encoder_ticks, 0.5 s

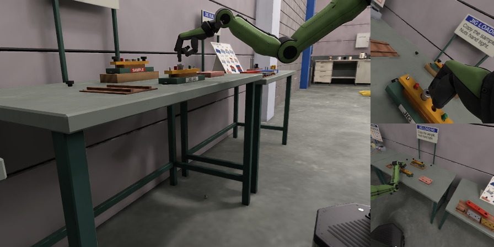R joints 43 21 77 -66 18, 721 -377 951, 31 -14 -94, 86 -39 34, 0, tips 23 46 81, 17 50 125, 6 44 75, -10 40 67. Torso joints 646. Base. Camera 968 636 944, -24 -94 -24, -97 25 -2
2540,2283,2923,1293,2250,0,23,46,81,17,50,125,6,44,75,-10,40,67,646,0,0,2048

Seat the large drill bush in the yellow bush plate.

2515,2283,2935,1303,2259,0,21,44,80,16,48,124,7,44,75,-10,40,66,646,0,0,2048
